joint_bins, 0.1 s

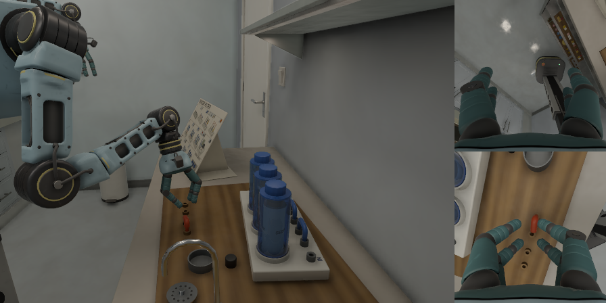R joints -23 6 9 130 -9 -109 -154, 280 -359 98, -4 -31 -95, -82 55 -14, 24, tips 18 -21 131, 19 19 130, -19 19 130, -19 -19 130. L joints -23 130 27 103 -55 80 -63, 448 320 405, 0 0 -100, 0 -100 0, 112, tips 19 66 131, 19 -66 131, -19 -66 131, -19 66 131. Torso joints 831. Base. Camera -249 -842 470, 79 52 -32, 55 -84 0

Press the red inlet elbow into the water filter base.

131 127 128 123 128 127 131 56 128 128 128 128 128 128 128 128 128 128 128 128 128 128 128 128 128 128 128 255 128 128 128 128 128 128 128 128 128 128 128 128 128 128 128 128
